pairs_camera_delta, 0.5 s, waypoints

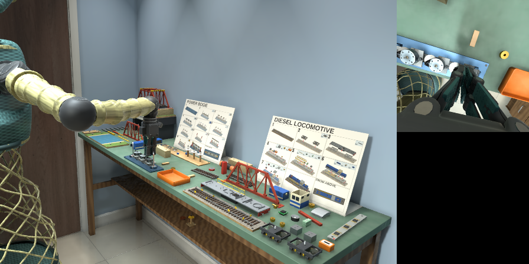R -236 97 1551, -3 97 23, 62 20 -76, 3. Base. Camera 529, 3 -97 -22

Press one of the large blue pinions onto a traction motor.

position x=+0 y=+11 z=+3 grip=-3 | base forward=+0 left=+0 turn_left=+0.0
